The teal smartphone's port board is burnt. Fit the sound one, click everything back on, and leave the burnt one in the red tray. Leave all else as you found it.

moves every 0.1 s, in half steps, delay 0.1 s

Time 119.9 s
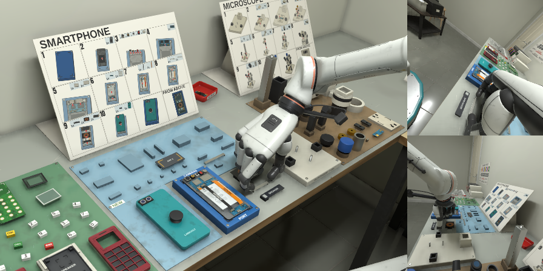C535 R554686469500600500424500434031t522530658i523603660m509561605r486557593l470555585e630571423

R502508500t500503499i500497499m500500499l501500499
R502508500t500501497i500499497m500501500l501500500
R502504500t500501500i500499500
Rt500503500i500497500m500500497r500501497l500501497
Ri500497500m500499495r500500496l500500496
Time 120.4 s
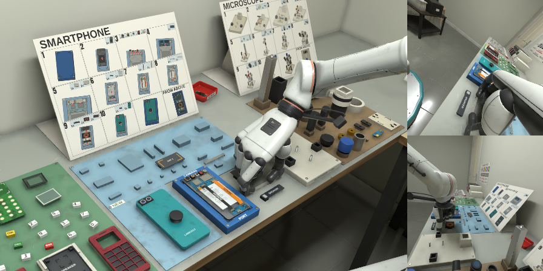C535 R554688469500600500424500435028t523532656i523601657m509562605r486557593l470555584e630571424

Rt501503499r500500496l501500496
Rm500500495r500500496l501501496
R502498500r500501496
R502494500t500503499m500501497l500501498
R502490500m500501498r500502498
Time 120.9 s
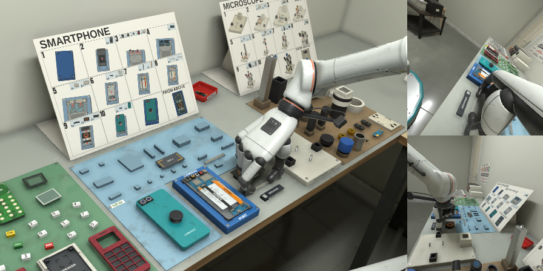C535 R554688469500600500424500435027t523533656i523600657m509562597r486558587l470557578e630571423

R502488500
R502486500t500504499i501496498m500500497r499501497l500501498
R500484498m500500497r499501497l500501497
R497474494t500505499i501495498m500500496r499501496l500501497
R492466485t501506497i501494497m500501496l500501497
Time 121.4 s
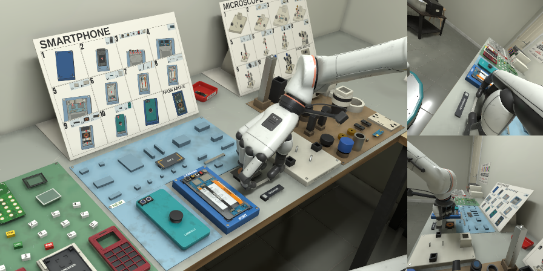C535 R554684469500600500424500435027t523533656i524600657m509563593r486559583l469558575e631570422

R480462464r500501497
R468466441i501494498m500501498
R458474426500498500500
R453486418500498500500
R456498424
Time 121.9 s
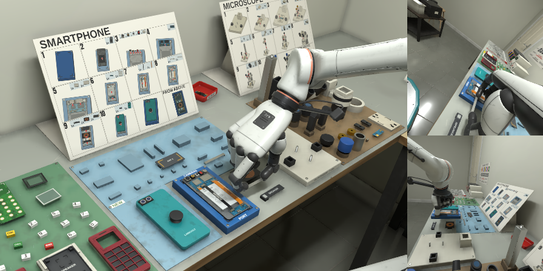C535 R546676455500600501425501434028t524533655i524600657m509564590r486560580l469559573e634569415

R463504436
R475510454
R487512473
R497508488498500502500
hold
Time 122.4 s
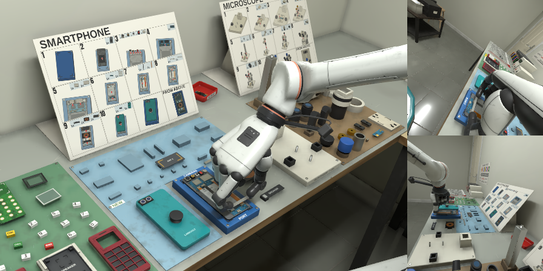C535 R538678442501600501425501434028t524533655i524600657m509564590r486560580l469559573e634568412

hold
hold
R502504502
R502508502500498500500
R502508500
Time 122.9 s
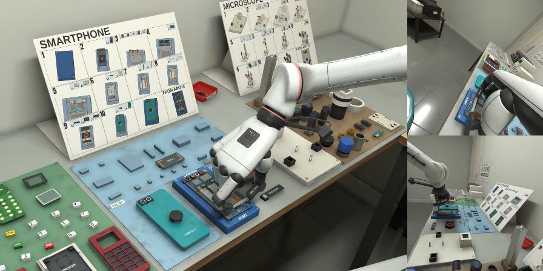C535 R538679442500600500425500434028t524533655i524600657m509564590r486560580l469559573e633568412

R502506500
R502504500
R502502500t500505499i501495498r500501499
R502500500t500502500i500498500
Rt500499500i500501500r500499500
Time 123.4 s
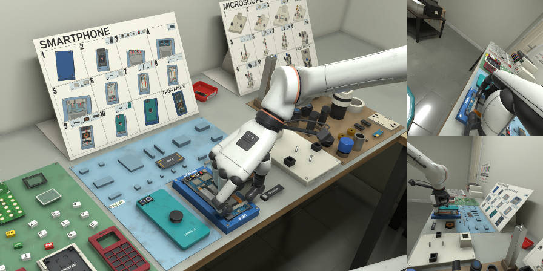C535 R538681442500600500426500433028t524533655i524600657m509564590r486561580l469559573e632569413

Rt500498500r500499500
Rt500497500i500502502
Rt500498500
Rt499498502i499502504
R502496500t499498503i498504506
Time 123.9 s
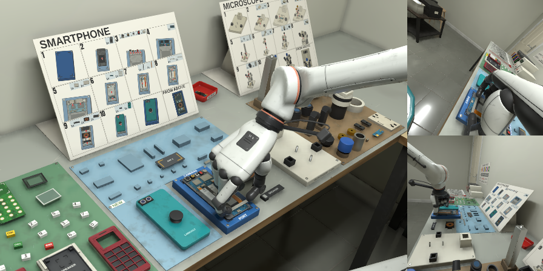C535 R538681442500600500426500433031t523531655i523603659m509564590r486560580l469559573e632569413

R502492500t499498503i498504506
R502486500t500498503
R500486500t500499502i499503503
R500488500t499499502i501500499m500499503r500499502l500499502
Ri501498497m500499508r500498506l501497504
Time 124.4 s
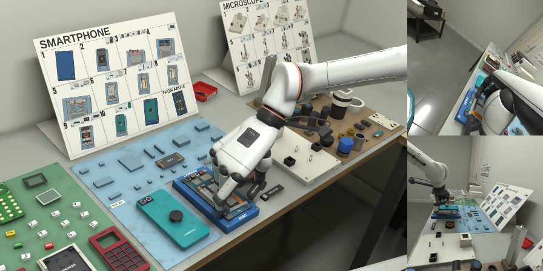C535 R538678442500600500426500433036t523528659i521607666m509564590r486560580l469559573e633568412

Rt500501501m500499508r500499505l501498508
Ri500499498m500500509r500499509l501500505
R502498502500502500500t501502498i500498497m500499509r500499509l501499507
R502496500500508502500t500503500i500497500m500499506r500499506
R502494500500514502500t500501498i500499498m500500504r500500503
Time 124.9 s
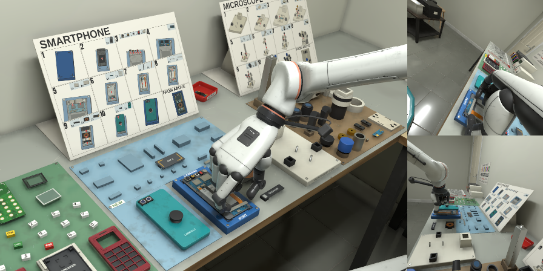C535 R538678442500600500425500434032t523529659i522603661m509562604r486557592l470556582e633568412

R504496500500510500500t500502500i500498499m499500500
R502498500500504500500t500504499i501496498m500500496r500501497l500501497
R502498500t500499499i500501499m500500501r500500501l500500501
Ri500502500m500500502r500500501
R502500500
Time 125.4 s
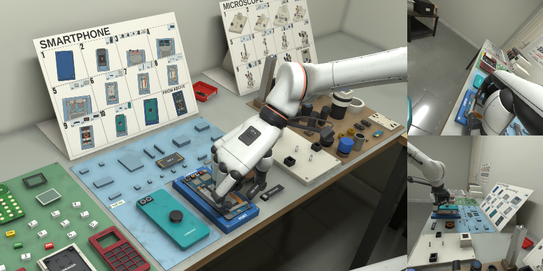C535 R538677442500600500421500439028t522532658i523601659m509562604r486557593l470556584e635568411

R502506500
R502510500
R502510500
R502508500t501502497i501498497
R502508500t500503499i500498499m500500499r500500499l501500499
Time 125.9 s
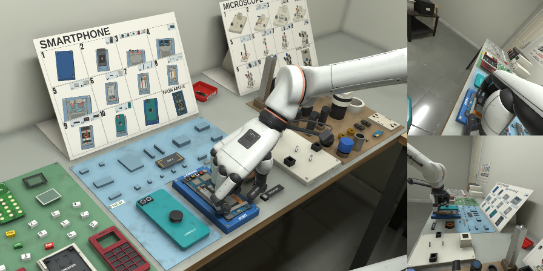C535 R538680442500600500421500439031t522530658i523603660m509562606r486557594l469555585e635568411

R502508500t500501497i500499497r499500500l501500500
Rt500502500i500499500r500500499l500500499
Rt500503500i500497500m500500496r500500497l500501497
Rt501501499i500498499m500500501r500500501l501500500
Rt500499501i500501500r500500501l501500501
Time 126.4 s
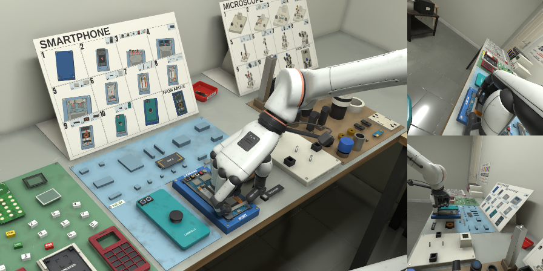C535 R538681442500600500421500439027t523533656i523600658m509562603r486557592l470556583e634568412

Rt500501500i500499499m500500501r500500501l500500501
Rt500503500i500497499m500500496r500500496l500501497
hold
R502496500t501503498m500500495r500500496l501501496
R502492500m500500495r500501496l500501497
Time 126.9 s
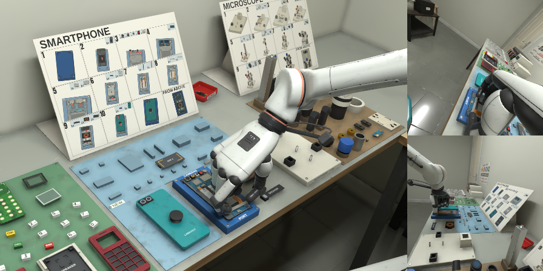C535 R538681442500600500421500439027t523533656i523600657m509562601r486557590l470556581e634568412

R502490500t501504498i501496498l500501497
R502488500t500506498i501494498m500500496r500501496l500501497
R500486500t500507498i501493498m500500496r500501496l500501497
R500486500m501500496r499501496l500501497
R502494500500492500500i501492498m501501496r499501497l500501497
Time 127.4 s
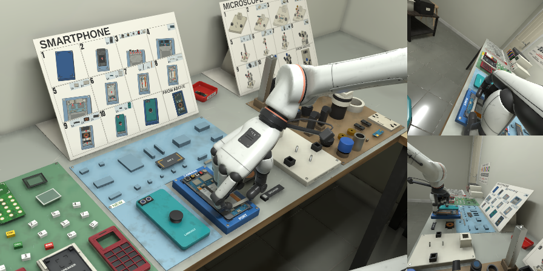C535 R538678442500600500421500439027t523533655i523600657m509562594r486559584l469558576e635568411

R502502500500486500500m500501497r499501497l500501497
R500504502500490500500
Rm500501498r500502498
R502498500
hold
hold
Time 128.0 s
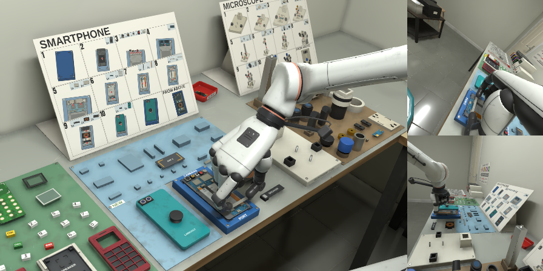C535 R537678442500600500425500434028t523533655i523600657m509564589r486561580l469559573e633568412

R504504500
R504508500500502500500
R504508500
R502506500
R502504500
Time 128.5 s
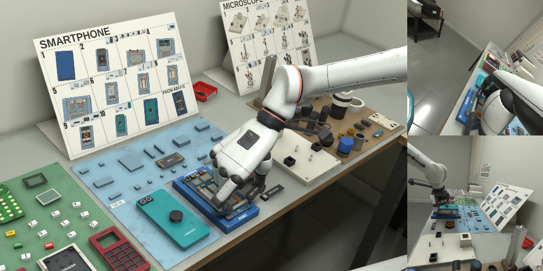C535 R538680442500600500425500434028t523533655i523600657m509564589r486561580l469559573e633568412

R502502500t500506499i501494498
Rt500502499i500498499
Rt500498500i500502500
R502496502t500497500i499503502
R502492502t500496502i499504503
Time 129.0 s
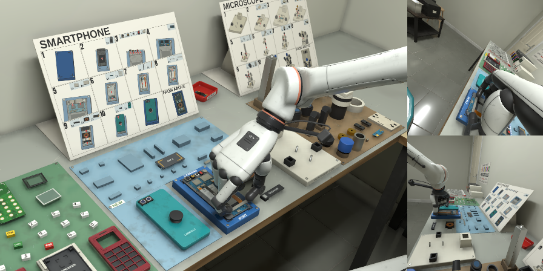C535 R538681442500600500425500434029t523532655i523601657m509564589r486561580l469559573e633569412

R502486500t498497505i499503505m500498506r500498505l500500503
R502484500m500497510l501497507
R502488500m500498511r500496506l501498504
R502494500t499500501m499500509r500498507l501498506
Rt501500501m499501506r500499506l501499506
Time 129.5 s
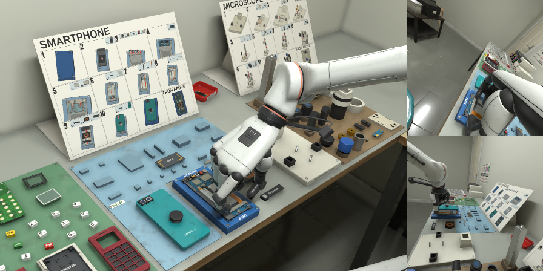C535 R538678442500600501425500434033t521529660i522605662m509561600r486557586l469557578e634568412

Rr500501505
R502500500t502503495i501497495m500500502r500500504l501499503
R500502500t502509494i502492494
R500504500500498500500t502509496i501494498
R502504500t500502500i500498500m500500499r500500499l500500499
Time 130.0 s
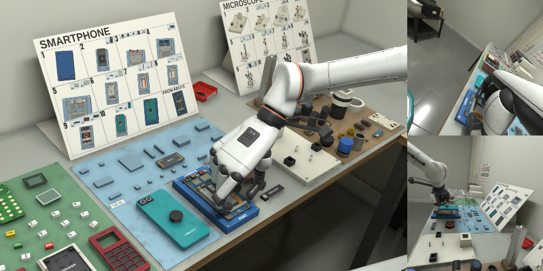C535 R538678442500600500425500434024t523534656i523599657m509561605r486557594l470555585e634568412

R502504500t499495500i500497499m500501500r500501500l500501500
Rt500500499i501494498l500500501
R502500500t500500501i500497498m500500501r500500501l500500501
R502500500t501507497i501491497m500500498r500500498l501500498
R502502500t501503499i500498500m500500501r500499500l501500500
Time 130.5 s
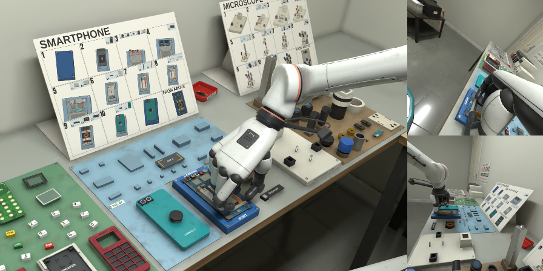C535 R538679442500600501425500434021t523535656i524594656m509562605r486557594l469555585e633569412

R502504500t501503498i500499500m500500501
R502506500t501507498i501495498m500500498r500500498l500500498
R502506500t500502500i500501500m500500501r500501501l499500500
R502508500t500503499i500496499m500500499r500501499l500500499
R502508500t500498502i499504502m500500502r500500502l500500502
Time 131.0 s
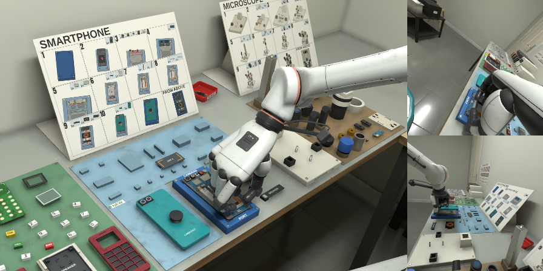C535 R538681442500600500425500434011t524543653i525589654m509561604r486557593l469556584e632569413

R502510502l501500501
R502510502t500498502i499505503
Rt500497502i499506503
R502504500t500496503i499506504
R502498500
